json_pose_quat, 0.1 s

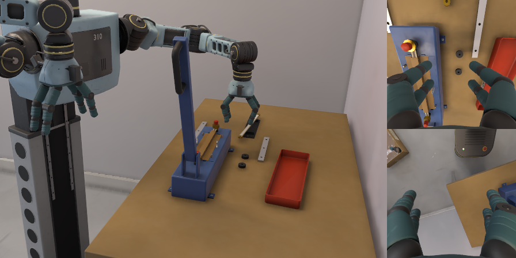R 329 -261 305, 0 0 -100, 0 100 0, 112, tips 19 -66 131, 19 66 131, -19 66 131, -19 -66 131. L 436 357 146, 1 1 -100, 94 33 1, 60, tips 19 36 131, 19 -40 131, -19 -40 131, -19 39 131. Base. Camera 1035 -813 640, -51 77 -38, 82 57 3
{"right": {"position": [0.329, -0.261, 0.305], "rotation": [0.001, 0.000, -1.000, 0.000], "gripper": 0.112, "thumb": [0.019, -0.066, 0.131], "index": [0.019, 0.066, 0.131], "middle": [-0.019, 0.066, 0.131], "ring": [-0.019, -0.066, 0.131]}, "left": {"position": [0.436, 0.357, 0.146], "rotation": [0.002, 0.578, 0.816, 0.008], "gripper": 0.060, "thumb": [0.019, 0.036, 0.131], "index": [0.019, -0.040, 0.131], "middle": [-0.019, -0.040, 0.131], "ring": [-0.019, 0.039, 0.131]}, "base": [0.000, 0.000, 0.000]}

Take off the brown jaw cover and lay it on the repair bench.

{"left": {"position": [0.406, 0.292, 0.141], "rotation": [0.001, 0.579, 0.816, 0.001], "gripper": 0.039, "thumb": [0.019, 0.025, 0.131], "index": [0.019, -0.028, 0.131], "middle": [-0.019, -0.028, 0.131], "ring": [-0.019, 0.027, 0.131]}}
